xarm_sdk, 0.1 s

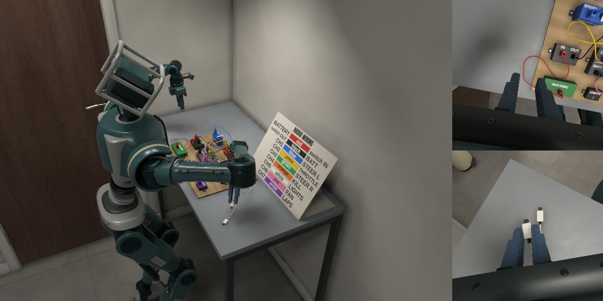R 332 -264 93, -33 -43 -84, -70 71 -9, 13. L 358 388 203, 8 0 -100, 0 -100 0, 25. Base. Camera -169 -1259 1109, 35 74 -57, 90 -43 -1
right.set_servo_cartesian([332.4, -264.1, 93.2, -174.1, -32.4, -138.5])
right.set_gripper_position(98)
left.set_servo_cartesian([358.1, 388.4, 202.6, -179.9, -4.7, 0.2])
left.set_gripper_position(191)
base.move(0.0, 0.0, 0.0)

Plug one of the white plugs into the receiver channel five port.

right.set_servo_cartesian([335.7, -218.7, 130.6, -171.8, -18.4, -135.6])
right.set_gripper_position(0)
